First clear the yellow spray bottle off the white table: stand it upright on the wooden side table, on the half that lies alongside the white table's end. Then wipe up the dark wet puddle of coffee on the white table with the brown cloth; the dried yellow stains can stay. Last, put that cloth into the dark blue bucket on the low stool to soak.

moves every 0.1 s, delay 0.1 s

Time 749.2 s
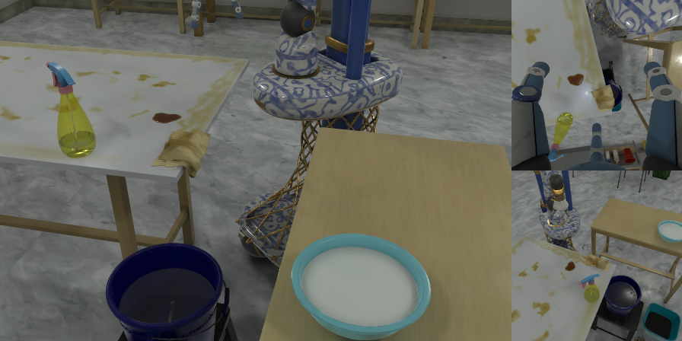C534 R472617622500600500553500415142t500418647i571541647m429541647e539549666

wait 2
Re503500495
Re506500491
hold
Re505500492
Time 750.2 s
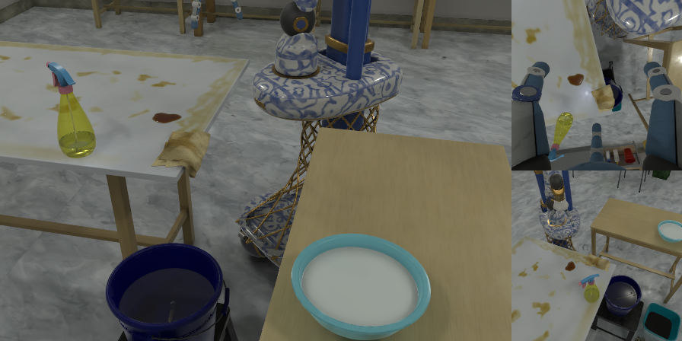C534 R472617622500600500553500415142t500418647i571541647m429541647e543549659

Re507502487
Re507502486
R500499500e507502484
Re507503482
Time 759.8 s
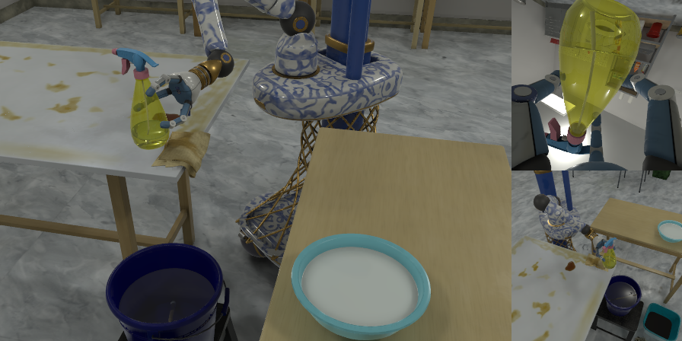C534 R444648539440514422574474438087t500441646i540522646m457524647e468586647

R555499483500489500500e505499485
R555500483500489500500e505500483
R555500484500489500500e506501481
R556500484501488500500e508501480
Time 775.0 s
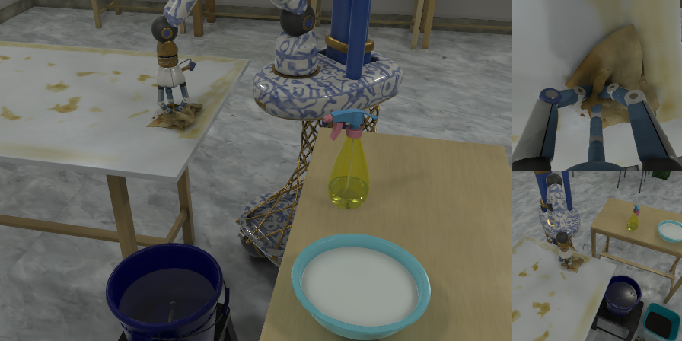C534 R438687618500600500532500405007t500484643i509503643m492503642e492567636

R472501509
R471501494
R476501482
R489501472
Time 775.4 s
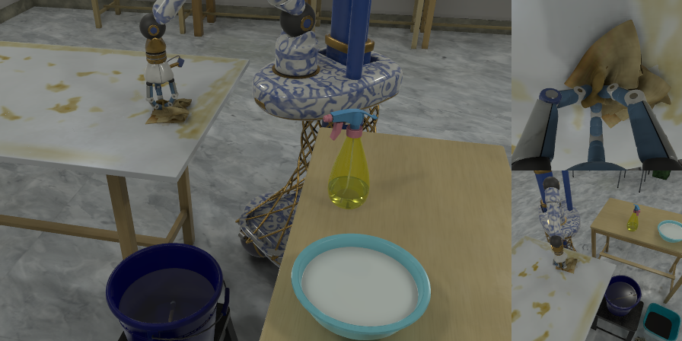C534 R429686621501600500532500405007t500484643i509503643m492503642e487570636

R502501467
R510501465
R512502465
R513501465
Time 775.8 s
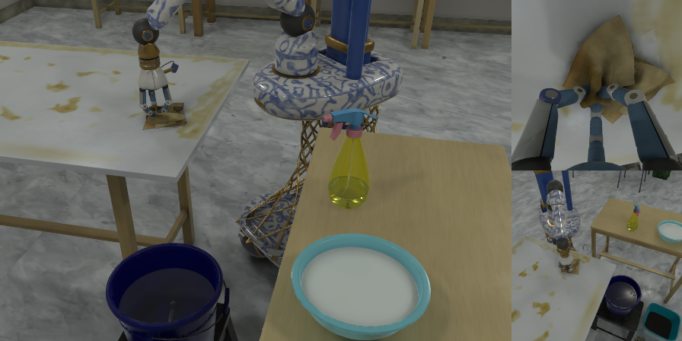C534 R428686609500600501532501405007t500484643i509503643m492503642e486573631

R514501464e509504482
R514502464e509505482
R514501464e509505483
R515499465
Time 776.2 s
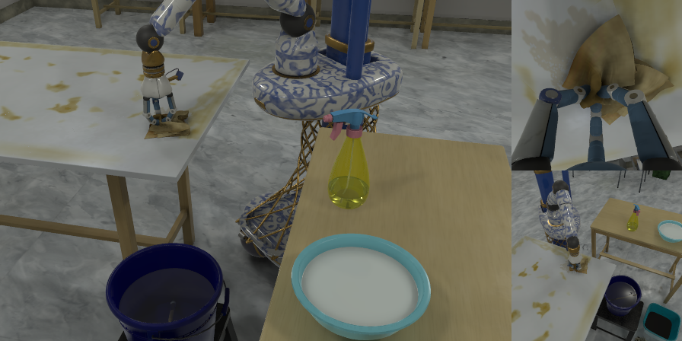C534 R434686594500600501532501405007t500484643i509503643m492503642e491575622

R517495466499500501500
R521481469498498503500
R525466473498496504500
R530458475498496505500
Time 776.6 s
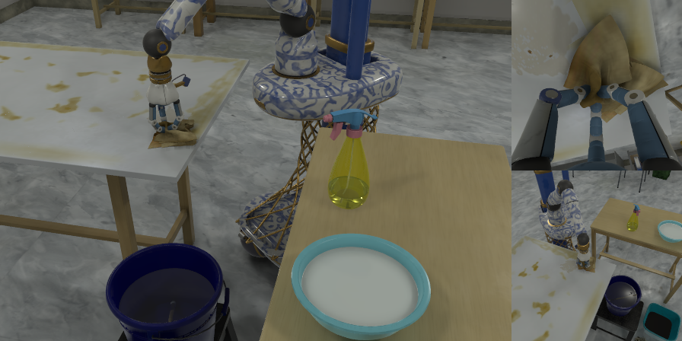C534 R441681580497600499534500406007t500484643i509503643m492503642e499571620

R533459474498496505500
R537465470498496505500
R541473467498495505500
R542481465498496504500
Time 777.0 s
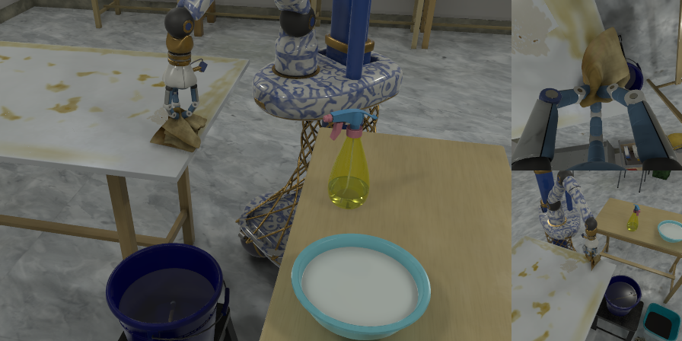C534 R455666569490599496539500408007t500484643i509503643m492503642e512564622

R543487466498496504500
R538491470499497504500
R530493476499497503500
R521494483
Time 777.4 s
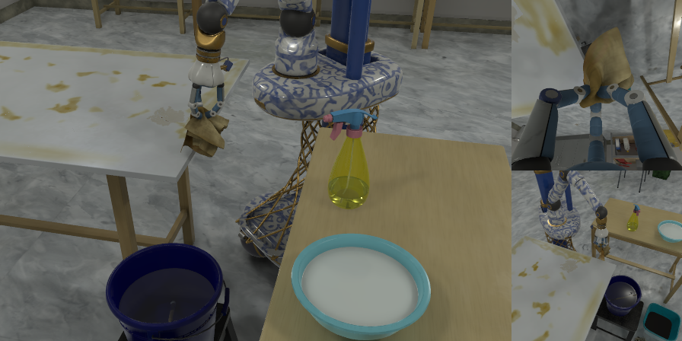C534 R471661555484598493544501410007t500484643i509503643m492503642e520562620

R513496490499499501500
R506498495
hold
hold
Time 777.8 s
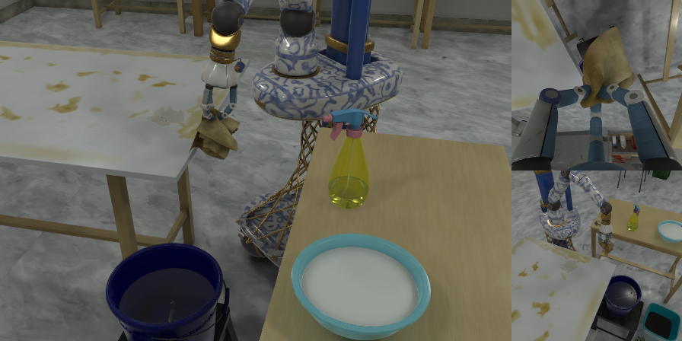C534 R476659551482598492545501411007t500484643i508503643m492503643e522562620

hold
hold
hold
hold
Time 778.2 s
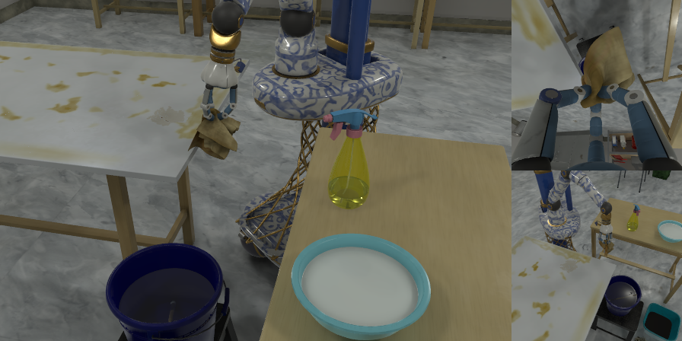C534 R476659551483598492545501411007t500484643i508503643m492503643e522562620

hold
hold
hold
hold
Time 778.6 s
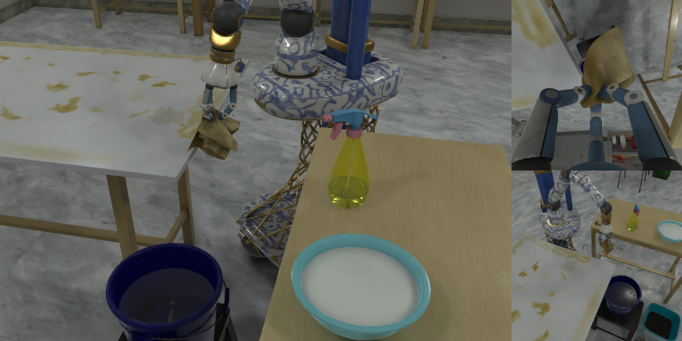C534 R476659551483598492545501411007t500484643i509503643m492503643e522562620

hold
hold
hold
hold
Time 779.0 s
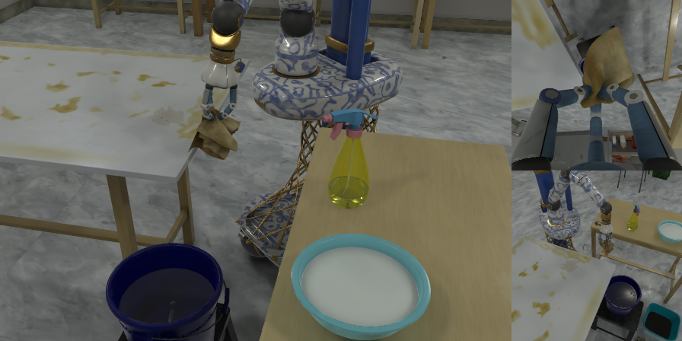C534 R476659551483598492545501411007t500484643i509503643m492503643e522562620

hold
hold
hold
hold
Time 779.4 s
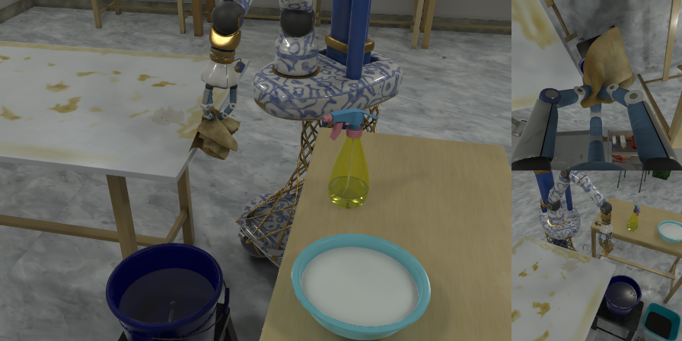C534 R476659551483598492545501411007t500484643i509503643m492503643e522562620

hold
R497502504500500499500
R493504509501501499500
R486507516501502498500
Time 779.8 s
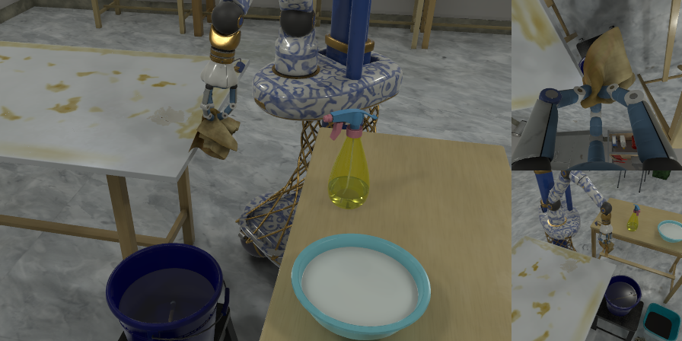C534 R475660552483598492545501411007t500484643i509503643m492503643e521562620

R480510523501503496500e491500503
R472514533502504495500
R468517538502504495500
R466519541502505494500
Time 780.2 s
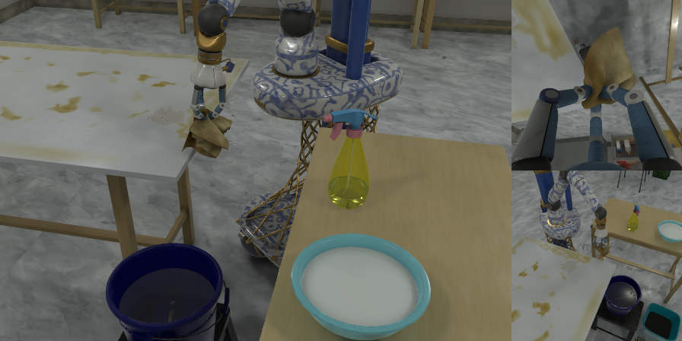C534 R468664561488599495542500409007t500484643i509503643m492503642e518562621

R464520543503505494500
R466520542503505494500
R468521539502504495500
R472522535501503497500
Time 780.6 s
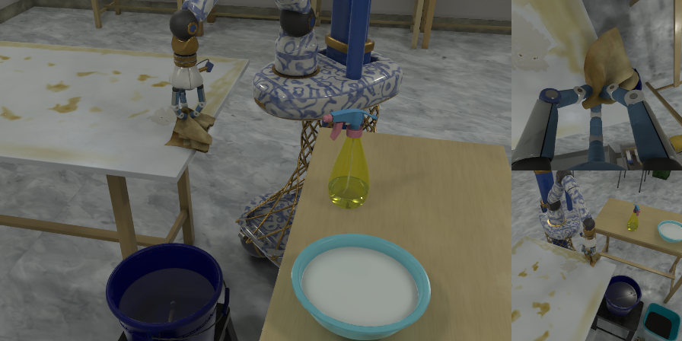C534 R452673581497600499534500406007t500484643i509503643m492503642e504566624

R475523531501502498500
R479523527
R481522524
R483516522e487508501
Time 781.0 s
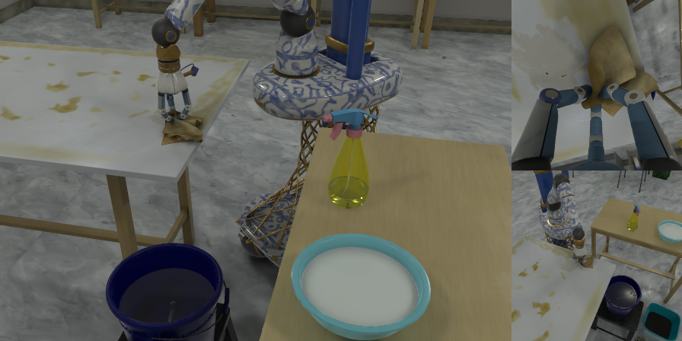C534 R442683593500600500532500405007t500484643i509503643m492503642e495570625

R484510522
R485505521
R486505521
R486504521
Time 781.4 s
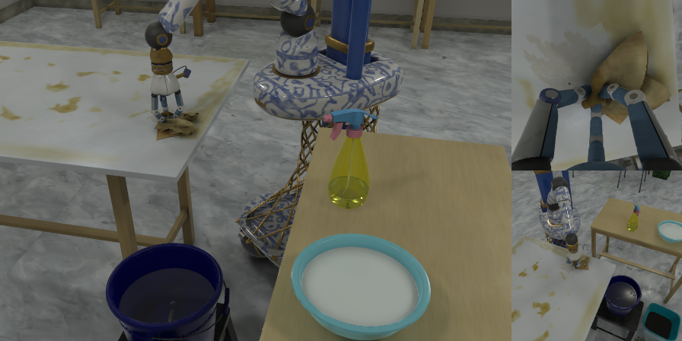C534 R436686602500600499532500405007t500484643i509503643m492503642e491571628

R487504521
R487504521
R486504520
R484504516
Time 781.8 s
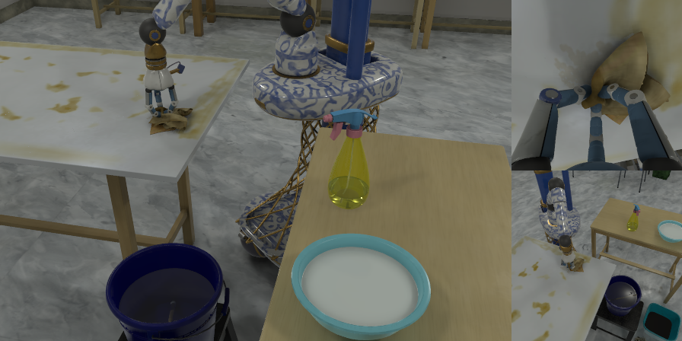C534 R432686609500600499532499405007t500484643i509503643m492503642e489571631

R484504510
R491504498
R501504486
R508504478
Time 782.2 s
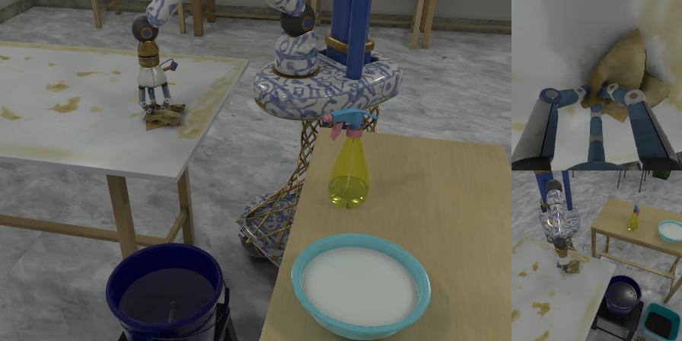C534 R426686613500600500532500405007t500484643i509503643m492503642e486573633

R513504476
R515504476
R516504477
R516504477500500499500
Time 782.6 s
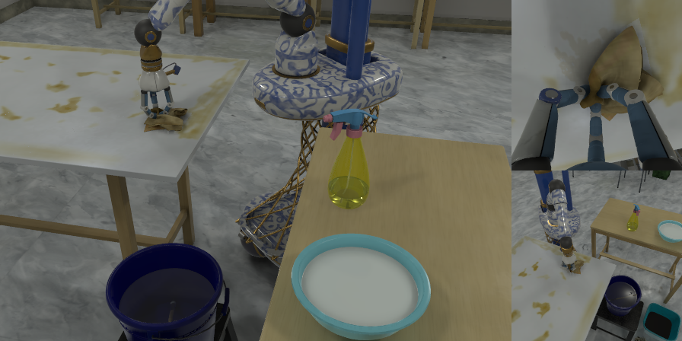C534 R431686604499600500532500405007t500484644i509503643m492503642e489573628

R516504477e509502486
R516504476e509502486
R517504476
R518499476500500500500
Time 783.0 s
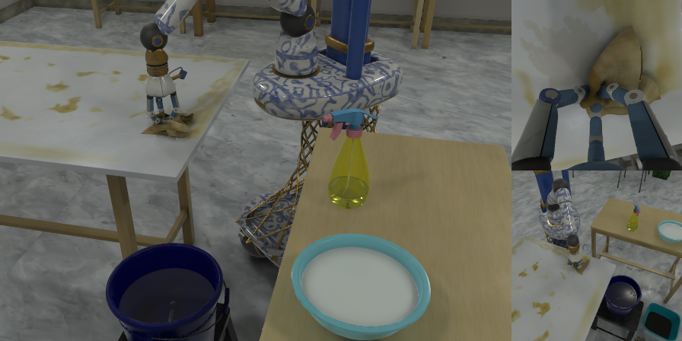C534 R436686596500600500532500405007t500484644i509503643m492503642e492573624

R519492475500499501500
R522479474499497503500
R525465473498496505500
R528459472498496505500
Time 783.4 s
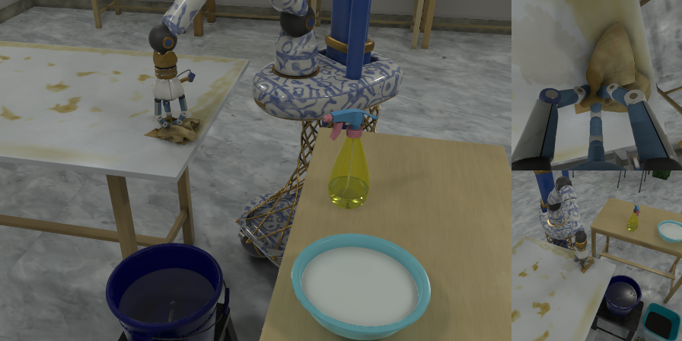C534 R443682586498600500534500406007t500484643i509503643m492503642e498570622

R531461468498496505500
R534469464498496505500
R537476462498496504500
R539483460498496504500
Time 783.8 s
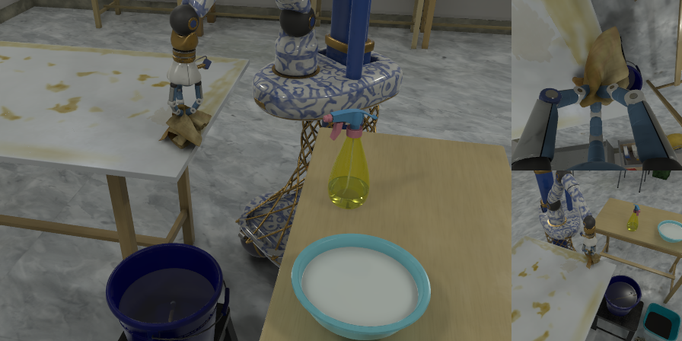C534 R456666573490599496539500408007t500484643i509503643m492503643e511563624

R538488461498496504500
R534492466499497503500
R527493472499498503500
R519495481499498502500
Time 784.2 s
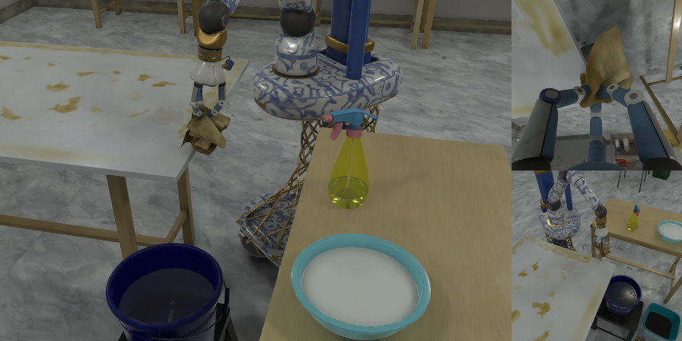C534 R472660556484599494544501410007t500484643i509503643m492503643e521562620

R512497488
R505499494
R501500498499500500500
hold
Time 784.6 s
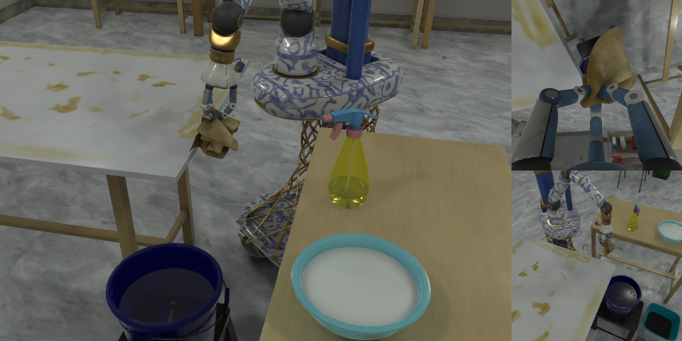C534 R476659551483598493545501411007t500484643i509503643m492503643e522563619

hold
hold
hold
hold
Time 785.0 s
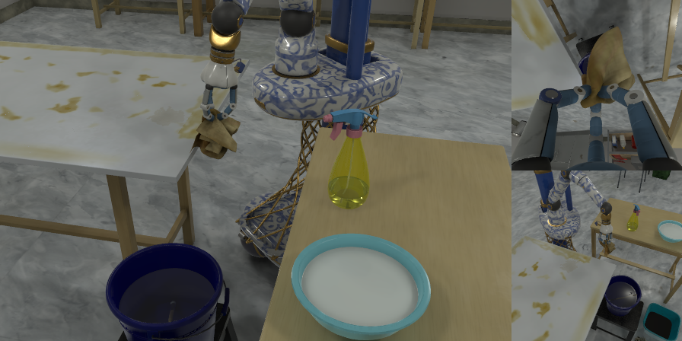C534 R476659551483598492545500411007t500484643i509503643m492503643e522562620

hold
hold
hold
hold
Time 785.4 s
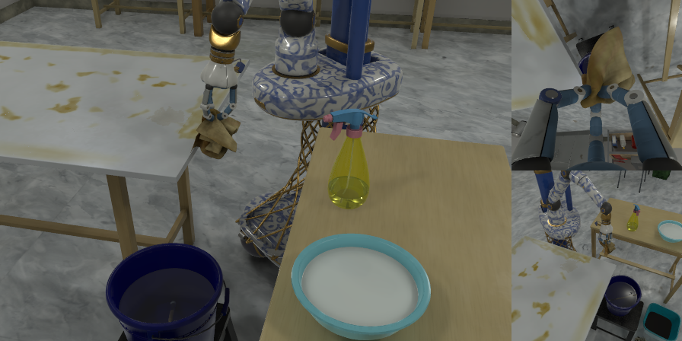C534 R476659551483598492545500411007t500484643i509503643m492503643e522562620

hold
hold
hold
hold
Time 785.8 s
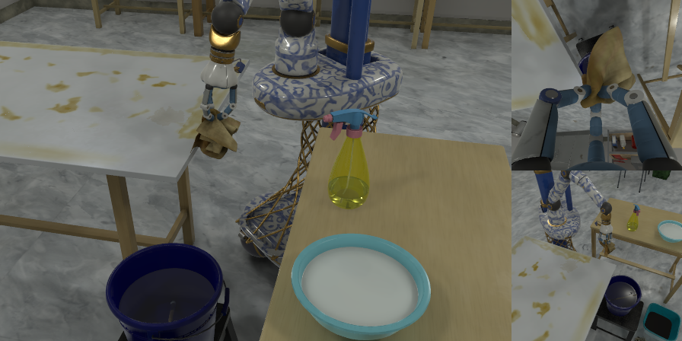C534 R476659551483598492545500411007t500484643i509503643m492503643e522562620

hold
hold
R500500500
R501504496500499501500
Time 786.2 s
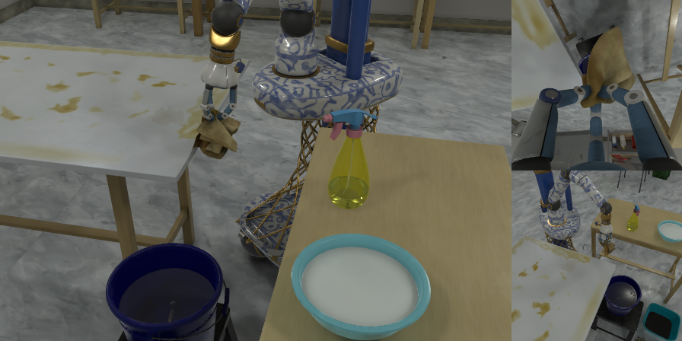C534 R476659551483598492545500411007t500484643i509503643m492503643e522562620

R503509491500497503500
R506516485500495504500e507509485
R507522480500494506500
R508530473500492508500
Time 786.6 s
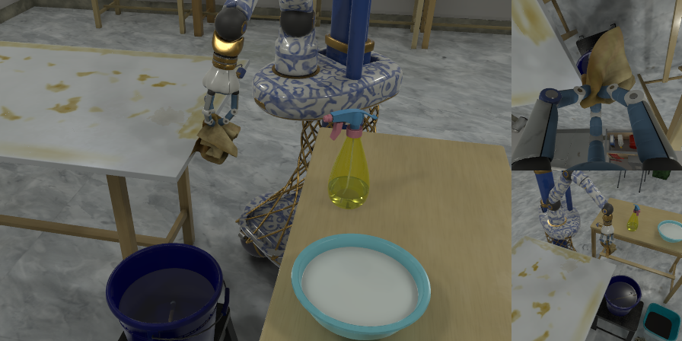C534 R477663548480598491549502413007t500484643i508503643m492503643e523564616

R508536467499490509500
R506541464499489510500
R504543463498488511500
R500545464498487511500
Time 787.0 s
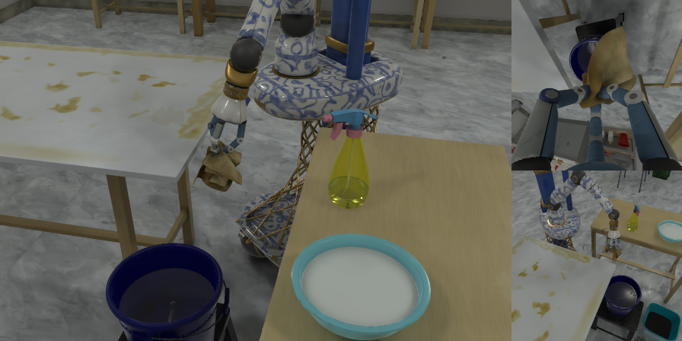C534 R480680533468594487560510421007t500484643i508503643m492503643e528578600

R496546464498487511500
R490546466498488512500
R486544468498488512500
R480544471498488511500
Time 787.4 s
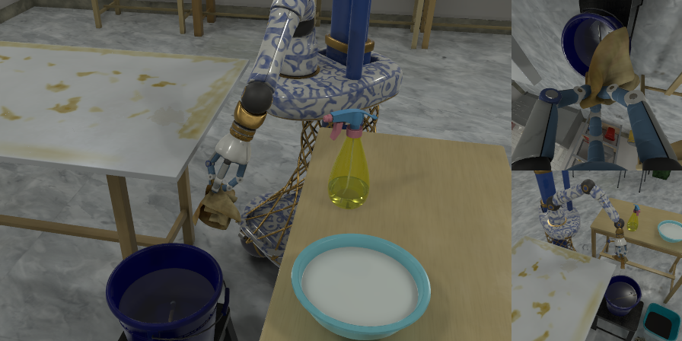C534 R477696520458589481570518431007t500484643i508503643m491502643e531592590

R474543473499489510500
R468541477499489510500
R464538480498489510500
R459536484498491509500
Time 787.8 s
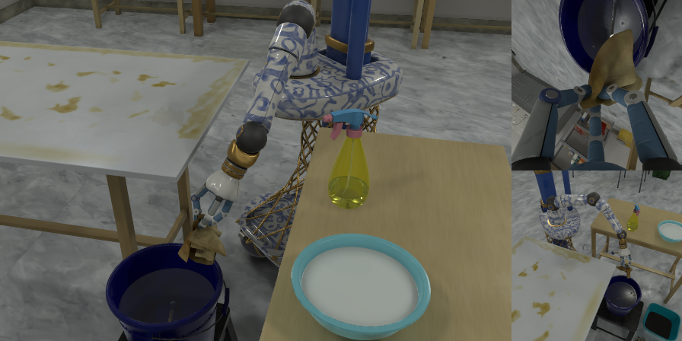C534 R467714508449582473577529443006t500484643i508504643m491502643e528613582

R458532488498492507500
R461526492498493506500
R468518495499495505500
R476512497499497503500
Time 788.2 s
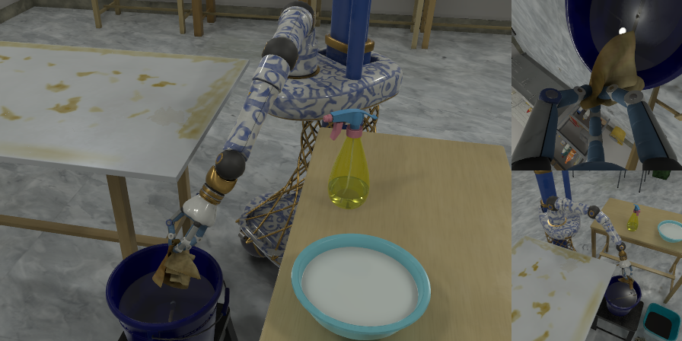C534 R449728502444575465580537452006t500484643i507504642m491502643e516636582

R483508499499498502500
R491503500
hold
hold
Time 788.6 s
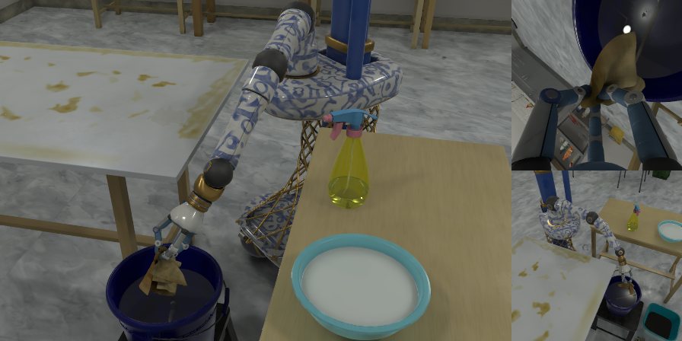C534 R443731501443574463580539454006t500484643i507504642m491502643e513640583

hold
hold
hold
hold
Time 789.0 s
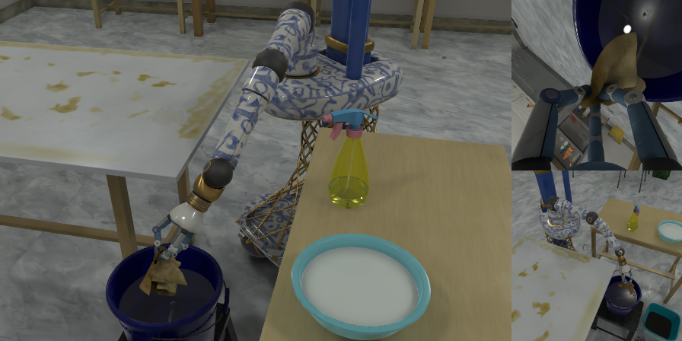C534 R443731501443574463580539454006t500484643i507504642m491502643e513640583

hold
hold
hold
R500500500
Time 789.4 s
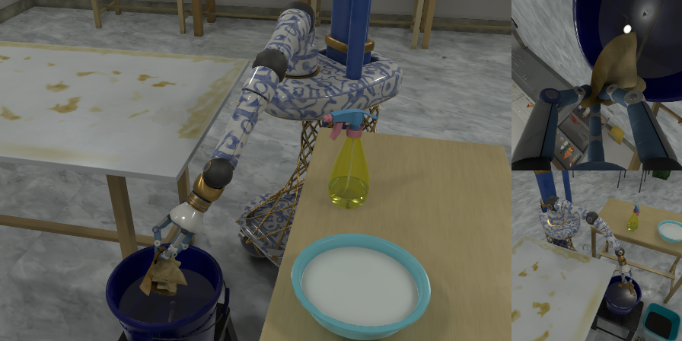C534 R443731501443574463580539454006t500484643i507504642m491502643e513640583

R500502500
R500507500e501508500
R500513500e502514499
R500519500e501519499
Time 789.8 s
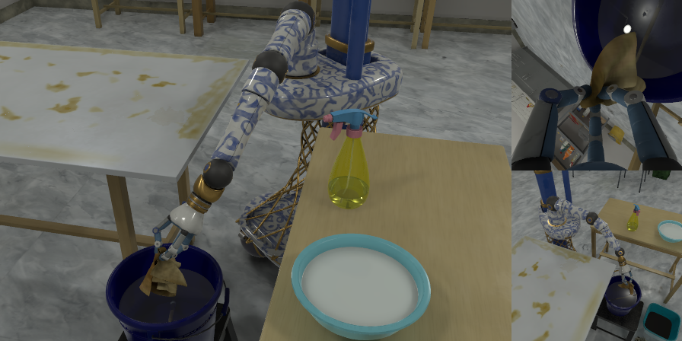C534 R443732501443574463580538454006t500484643i507504642m491502643e513642583

R500524500e500524500
R500528500e500529501
R500528500e500529501
R500523500e500524500
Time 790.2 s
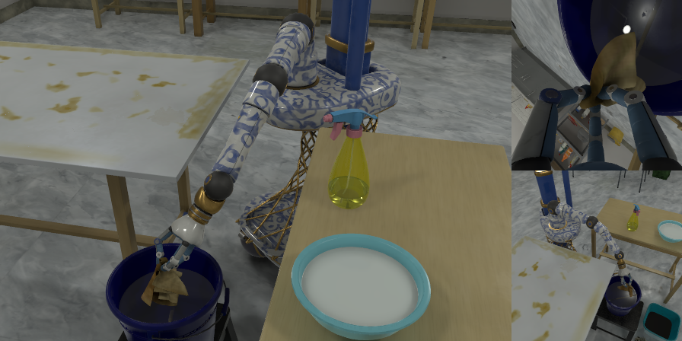C534 R443742501443574463580539454006t500484643i507504642m491502643e513652583

R500521500e500522500
R500521500e500521500
R500522501e500522499
R499522500e500521500
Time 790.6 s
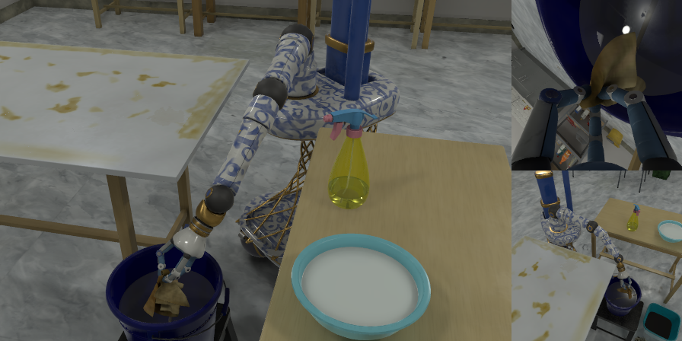C534 R443752501443574463580539454006t500484643i507504642m491502643e513662583

R500520500e500521500
R500519500e500519500
R500519500e500519500
R500522500e500522500
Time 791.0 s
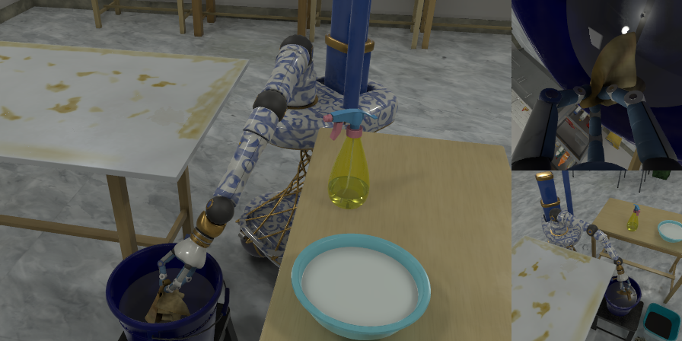C534 R443762501443574463580539454006t500484643i507504642m491502643e513673583

R500523500e501523500
R500522500e501522500
R500518500e501518499
R500512500e501512499
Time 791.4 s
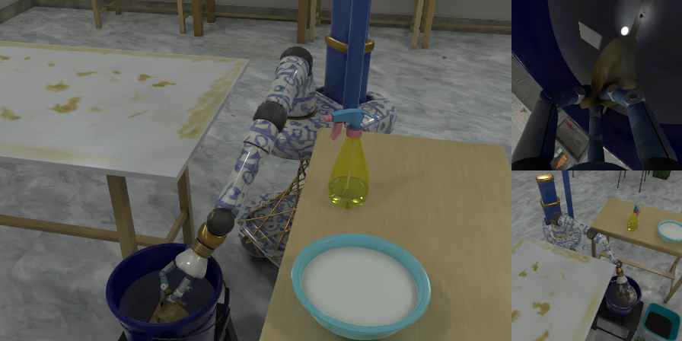C534 R443770501443574463580539454006t500484643i507504642m491502643e513680583

R500506500
hold
hold
hold
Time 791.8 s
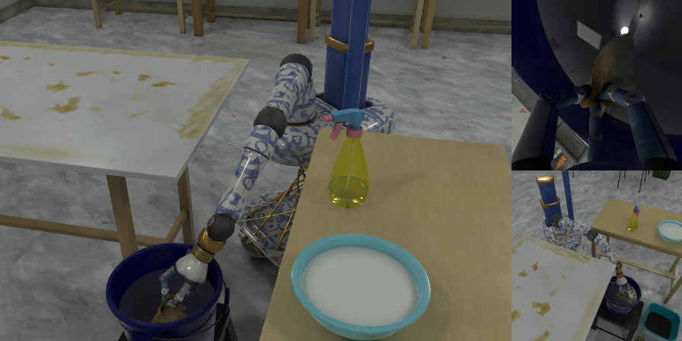C534 R443774501443574463580539454006t500484643i507504642m491502643e513684583

hold
hold
R500501500t500511494i485492489m517493488
Rt500490502i508505502m494507501
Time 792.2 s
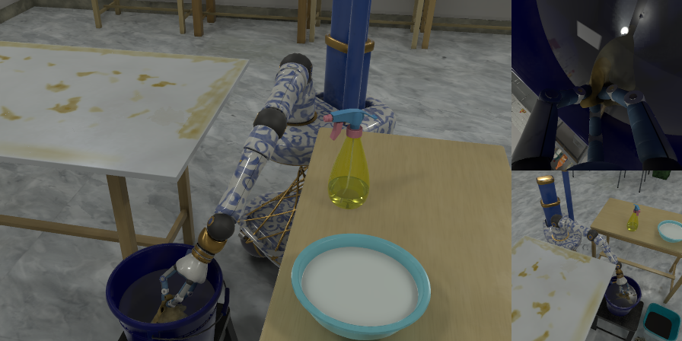C534 R443774501443574463580539454006t500484643i507504642m491502643e513684583

R500501500t500470504i532519505m470521504
Rt500465503i539523504m465523504
Rt500473501m469519502
R500496501t500488499i515509499m484509499
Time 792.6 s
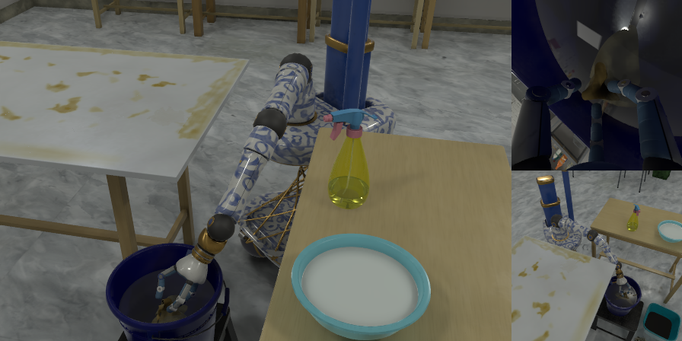C534 R443774501443574463580539454071t500454647i537521648m464521647e513684583

R501491501m494503499
R501482501
R501474501
R501464502
